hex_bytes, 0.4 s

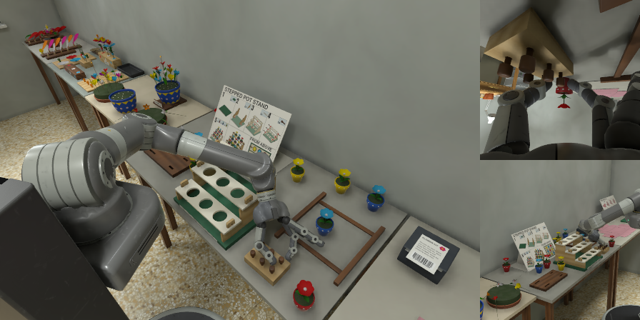R 77 798 503, 18 71 -69, 97 0 25, 28, tips 0 -27 176, 30 125 157, 0 24 178, -30 125 157. Base. Camera 856, -4 63 78, 100 6 0

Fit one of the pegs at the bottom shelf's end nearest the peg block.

8067FF80D800800800DD080083F7FF8008008008007CE80B800800800800800800
